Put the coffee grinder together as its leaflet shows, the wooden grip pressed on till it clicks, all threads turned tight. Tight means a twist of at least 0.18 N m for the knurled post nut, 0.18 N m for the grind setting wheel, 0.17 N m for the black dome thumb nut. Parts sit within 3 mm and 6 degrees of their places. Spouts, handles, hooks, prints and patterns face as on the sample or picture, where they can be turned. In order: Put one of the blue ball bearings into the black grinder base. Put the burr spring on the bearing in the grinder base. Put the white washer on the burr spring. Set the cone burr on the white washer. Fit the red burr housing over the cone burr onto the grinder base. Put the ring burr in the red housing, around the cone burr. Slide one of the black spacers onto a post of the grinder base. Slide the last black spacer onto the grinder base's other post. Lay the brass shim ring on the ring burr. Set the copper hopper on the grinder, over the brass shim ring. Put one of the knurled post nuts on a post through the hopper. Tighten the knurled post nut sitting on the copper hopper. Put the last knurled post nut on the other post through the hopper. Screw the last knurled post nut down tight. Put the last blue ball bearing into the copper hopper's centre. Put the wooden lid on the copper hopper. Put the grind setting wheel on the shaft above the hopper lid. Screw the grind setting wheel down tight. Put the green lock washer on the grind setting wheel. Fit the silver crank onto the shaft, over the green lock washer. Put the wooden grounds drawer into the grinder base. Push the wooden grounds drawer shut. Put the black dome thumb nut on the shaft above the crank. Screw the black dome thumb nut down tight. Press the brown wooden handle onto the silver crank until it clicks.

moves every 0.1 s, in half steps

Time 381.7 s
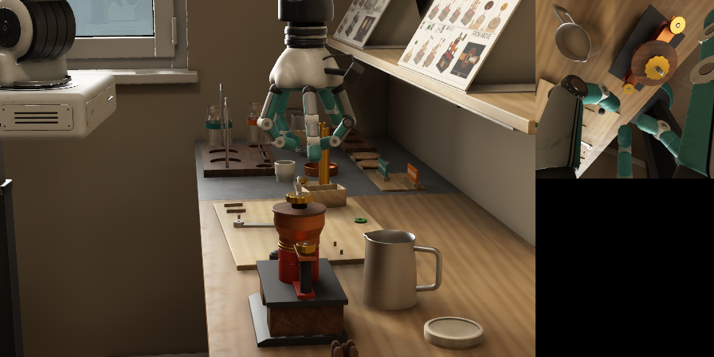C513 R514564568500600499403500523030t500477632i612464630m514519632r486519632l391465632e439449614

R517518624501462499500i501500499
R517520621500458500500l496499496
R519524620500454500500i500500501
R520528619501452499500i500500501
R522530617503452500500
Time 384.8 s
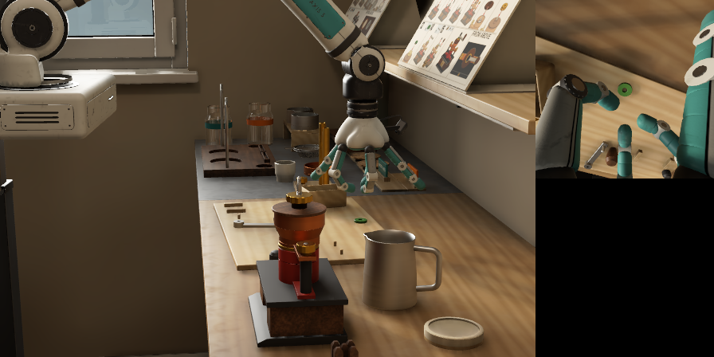C513 R546606672500600501459500409032t500476633i611464631m514519633r486520633l389464631e471476656

R499542499
R497552500
R497550500
R499544499
R499530499
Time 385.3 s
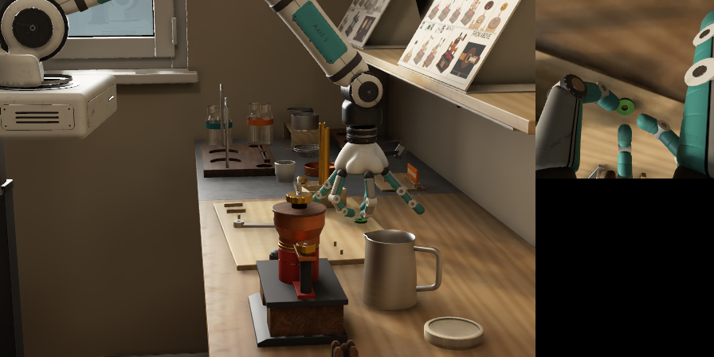C513 R546619672500600500459500409032t500476633i611464631m514519633r486520633l389464631e475484657

R499518499
hold
R499500499
Rt500502500m499498500r501498500l498499498
Rt500505500m497496500r503496500
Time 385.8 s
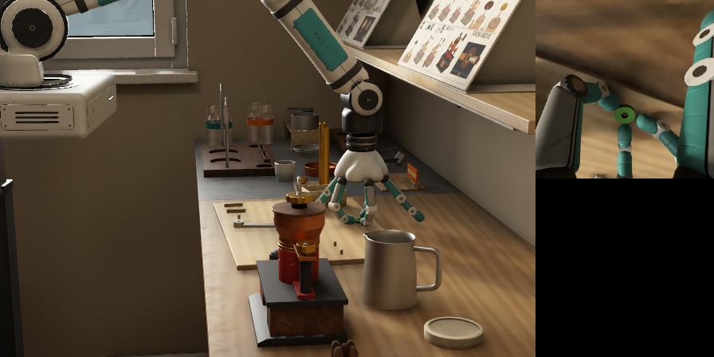C513 R546622672500600500459500409030t500477633i611464631m513518633r486519633l389464631e476486657

Rt500505500m497496500r503496500
Rt500505500m497496500r503496500
Rt500505500m497496500r503496500
Rt500500499m499499499r500499499
Rt500502498i500500499m498498498r501498498l500500499
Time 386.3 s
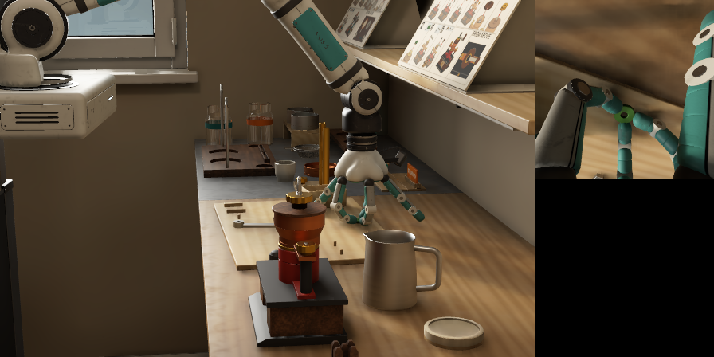C513 R546622672500600500459500409021t500481633i611464631m511515633r489515633l389464631e476486657

Rt500503497i497501503m498497497r502497497l503501503
Ri495502504l505502504
Ri495501504l505502504
Ri496501503l505501504
R497500497i495502504l506502505
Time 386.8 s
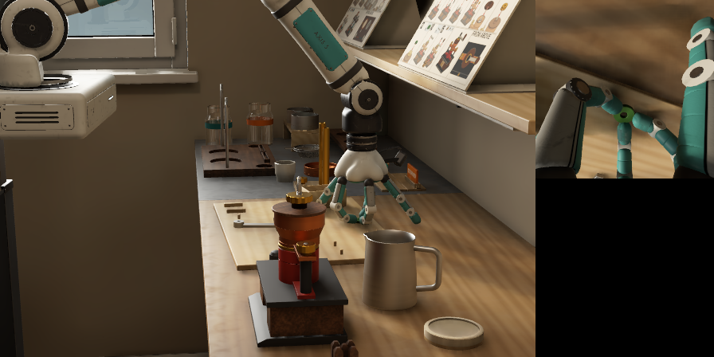C513 R546622672500600500459500409020t500482632i604466637m511514632r489515632l393465635e476486657

hold
R497498497i497501502r502498499l504501503
R497484494
R496464487499502499500
R492442470499504499500i498500501
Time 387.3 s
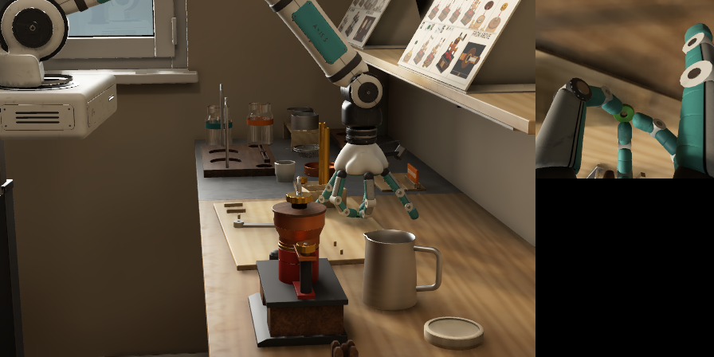C513 R546617670500600500458500409020t500482632i600468640m511514632r489515633l399467639e475483656

R484428450500508500500
R477424427500512500500i498501501m498499499l499500499
R472424412500516500500i498501501
R471428405500520500500i498501501
R472434399499522501500i497501502r502497498
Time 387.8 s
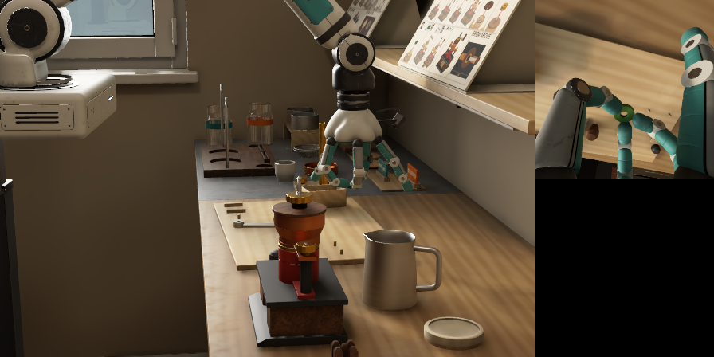C513 R539597648501600500446501416020t500482632i596469642m510514632r489515633l402468641e465466645

R472442396499522501500
R470446395499522501500
R466448393500524500500
R468450392500526500500
R469454391499526501500i501500499
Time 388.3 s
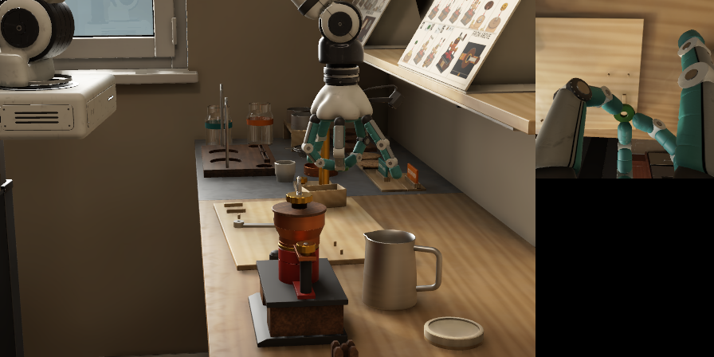C513 R531583619501600500428501431020t500482632i594469643m510514632r489515633l402468642e454455632

R468458389499526501500l495498496
R468460389500526500500i500500499m499498499l495498497
R468460389500526500500
R468464389499526501500m499499499r501497498l496499497
R467466388499524501500i502499499l497499498
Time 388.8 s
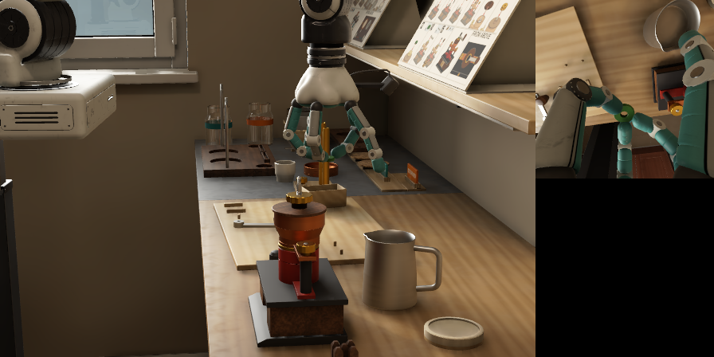C513 R522572589500600500413500451020t500482632i594469642m510514632r489515633l398467638e445451621

R467468388499522501500l499500499
R467472388500520500500i503499499
R466476390500518500500t500502499r501498498l499500499
R468482395499516501500i502500499m500499500l501500501
R472490409499512501500i501500499l502501501
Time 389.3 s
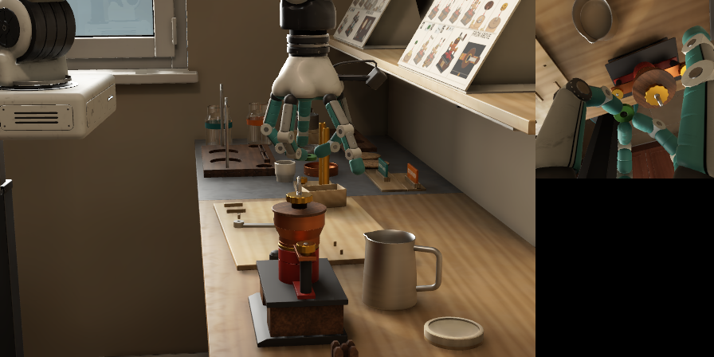C513 R513566558500600500406500467020t500482632i598468641m511514632r489515632l397467638e441452610

R478498428497508500500l501500501
R484506452i501499499m499499499r501498499l499500499
R490510471l500500499
R495508488500500500500l498499498
hold
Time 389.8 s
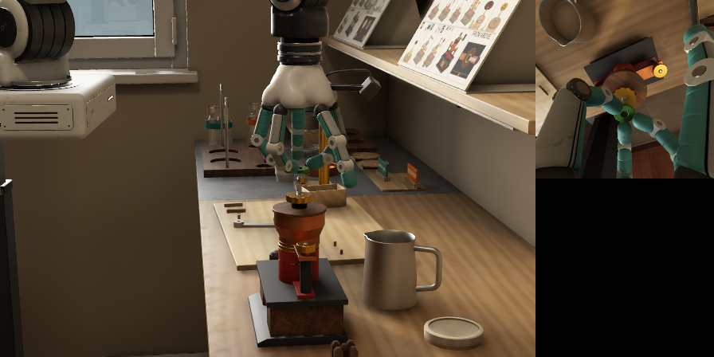C513 R511568549500600500405500469020t500482632i599468640m511514633r489515632l400468640e441455604

R499498501
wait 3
R497498503
R497498505
hold
hold
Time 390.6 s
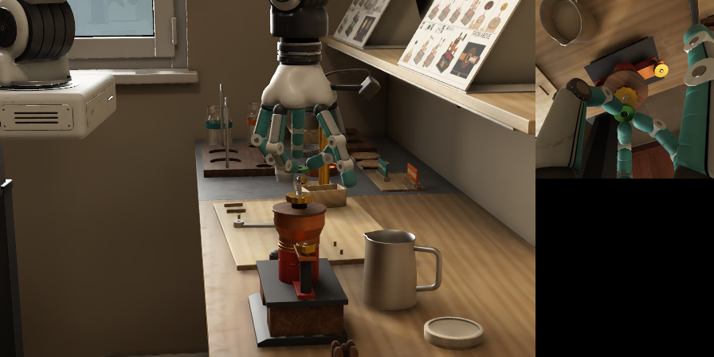C513 R511568549500600500405500469020t500482632i599468640m511514633r489515632l399467639e441454605

hold
R499510499
R499524499
R499530499
R497530500
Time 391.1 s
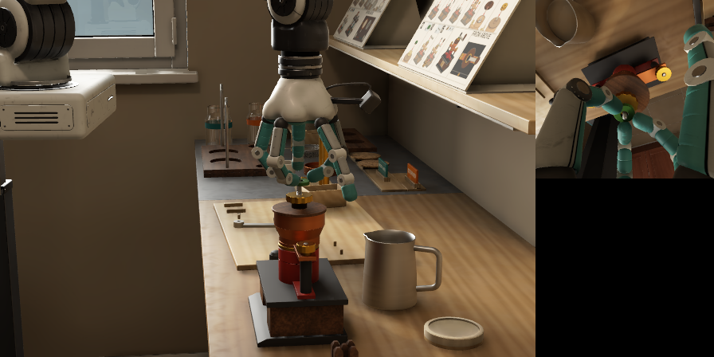C513 R511573549500600500405500469020t500482632i599468640m511514633r489515632l399467639e443456603

R497524503
R497516503m499498499
hold
Rl496499497
R499500501i499501501m498498499
Rl497499498
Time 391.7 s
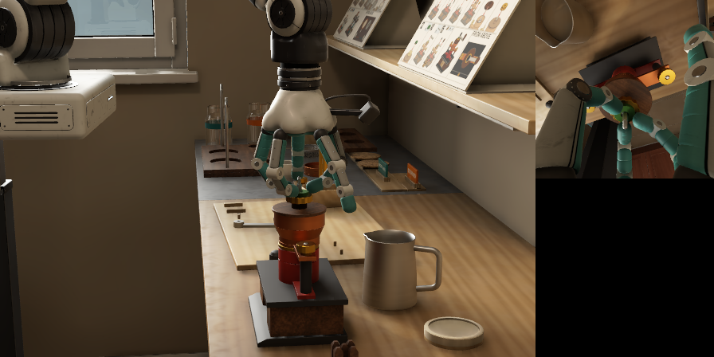C513 R511577549500600500405500469020t500482632i599468640m511514633r489515632l398467639e444458602

Rm499498499
R499498501t500501500i500499500m500499500r500499500l500500501
Rt500499500i501499499m501500500r500501500
R499496501m501501500
R499492501t500498500r499501500l502501502
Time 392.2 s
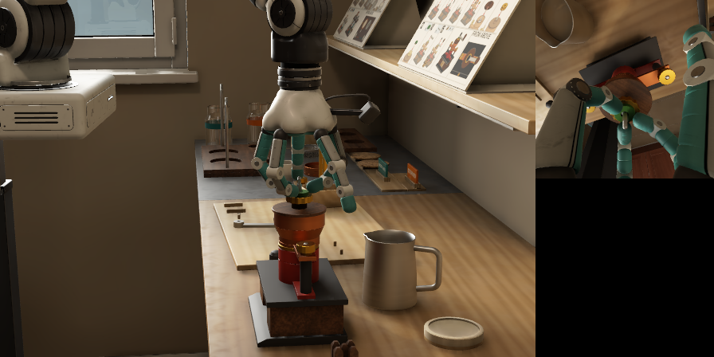C513 R511576549500600500405500469021t500482632i599468640m511515633r489515632l399467638e444458602

R497476500t500497500i503499498m502503500r498502500l499500500
R497460500t500495500i508498494m503504500r497504500l493498495
R497450505i510497493
R495450512i508498494l496498496
R491464532500496500500i506498495l496499496
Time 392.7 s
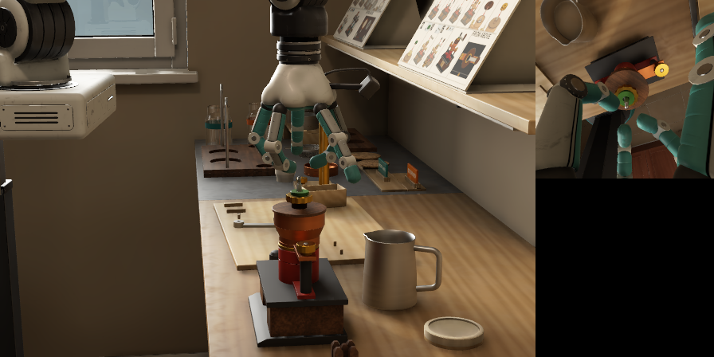C513 R510567550500600500405500469031t500476632i608465633m514519633r486519632l394466635e441454605

R487482555500492500500i504499496
R481494584500484500500
R474504603501476501500
R472512616501468501500
R472518619500464500500
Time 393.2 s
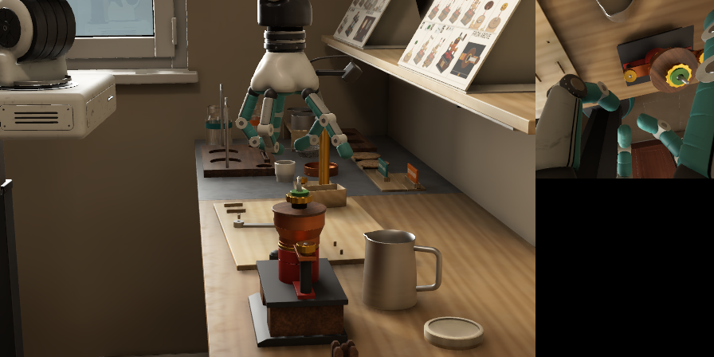C513 R505566573500600500412500452032t500476632i612464629m514519633r486519632l395466636e434445617

R471522617501460499500
R471524617503456500500
R471528617501454501500
R472530616500452500500
R472532616501452499500
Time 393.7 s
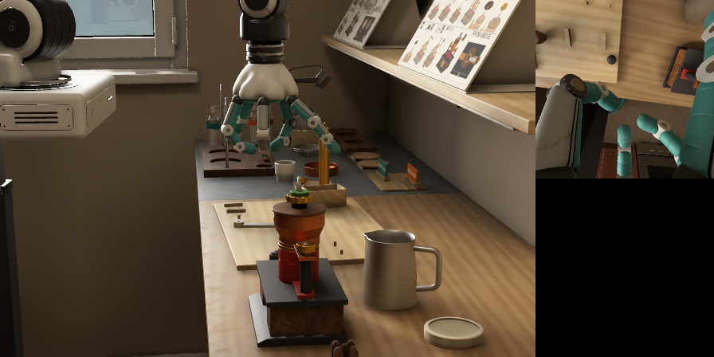C513 R498574606500600499440499420032t500476632i612464629m514519633r486519632l395466636e428440630

R471536615503452500500
R472540613501454501500
R474542612503454500500
R473546610503456500500
R473550608501460499500
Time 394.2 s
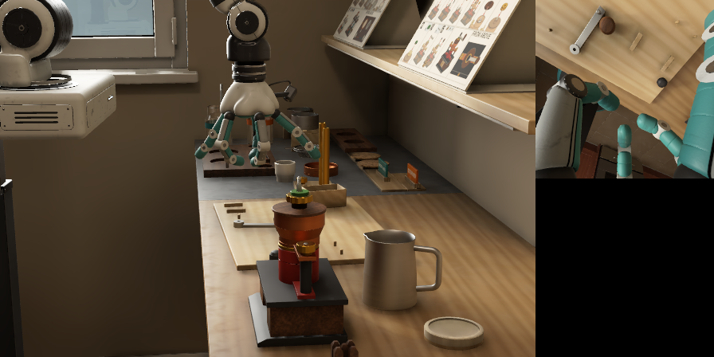C513 R491585638499600499480499402032t500476632i612464629m514519633r486519632l395466636e431440639

R476554602501464499500
R478558595503468500500
R483558580503474500500
R485554562503482500500
R489544539501490499500
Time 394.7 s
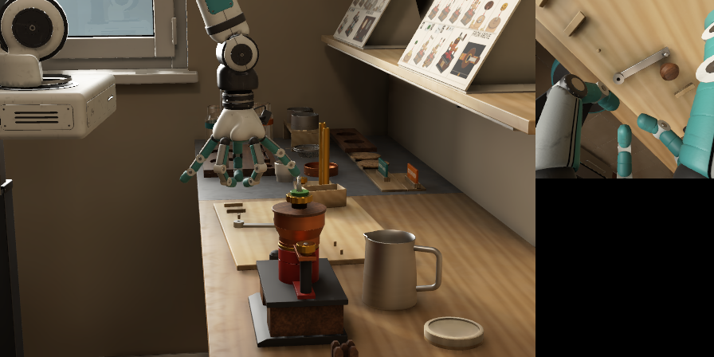C513 R486601662500600500508500400032t500476632i612464629m514519633r486519632l395466636e442447651

R493532522
R495516510
hold
R499498499
hold
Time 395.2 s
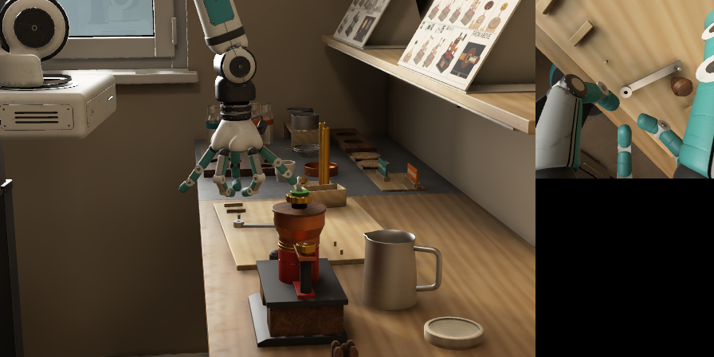C513 R485605666500600500510500400032t500476632i612464629m514519633r486519632l395466636e445449654

hold
hold
R499498496
hold
hold
R497498497
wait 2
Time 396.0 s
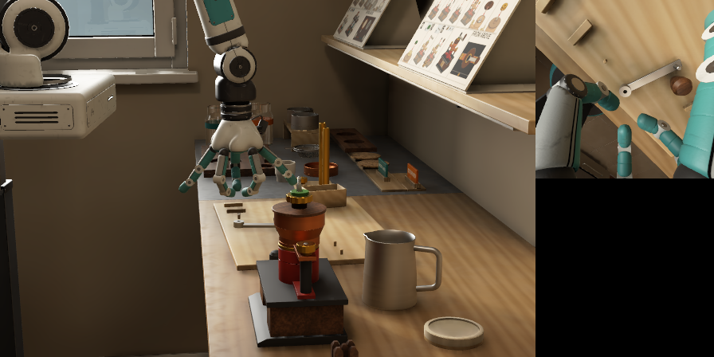C513 R485605665500600500510500400032t500476632i612464629m514519633r486519632l395466636e445449654

R499512499
R500528497501498501500
R500542497
R499552496
R497552497
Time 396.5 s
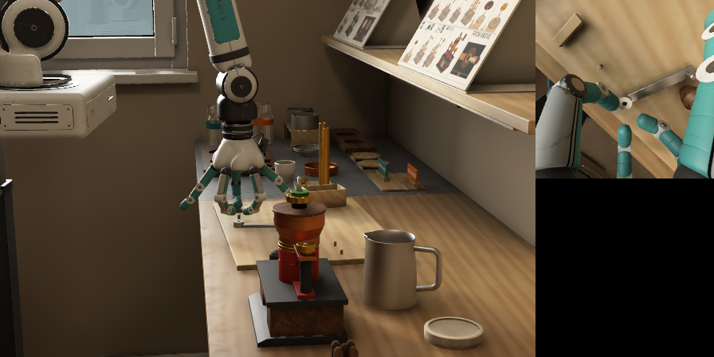C513 R485616665499600500510500401032t500476632i612464629m514519633r486519632l395466636e453455656

R497544497
R499530499
R499518499
R497508497
hold
hold
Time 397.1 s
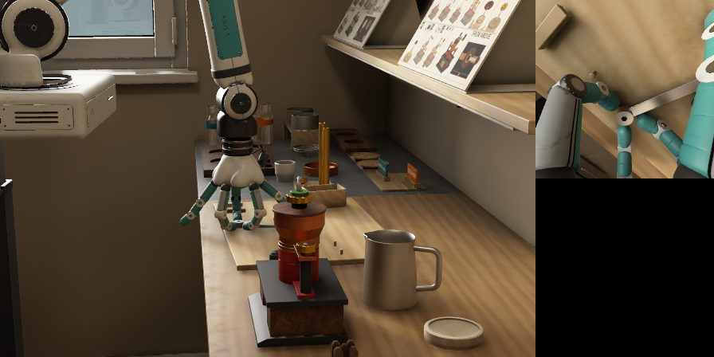C513 R485622665500600500510500401031t500476632i612464629m514519632r486519632l395466636e459461657

Rt500501500i501500500m499499500r501499500l492497493
Rt500505500m497497500r503496500
Rr505494500
Rt500504500m497497500r503497500
Rt500504500m497497500r503497500
